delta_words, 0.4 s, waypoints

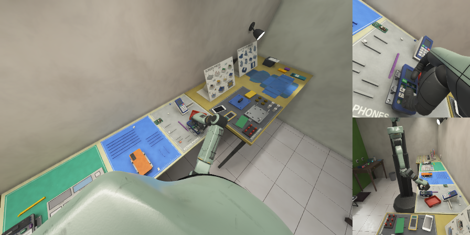R 149 742 504, -4 100 8, -50 -9 86, 13, tips 22 32 133, 24 75 131, 8 53 89, -13 48 79. Base. Head 40 52. Camera 805, 0 78 62, 100 0 0

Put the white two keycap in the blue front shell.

R left 157 down 25 near 12 tipnear 4 cw 11 tipright 2 close 4t500504497i500501499m500500499r500500500 B500500500
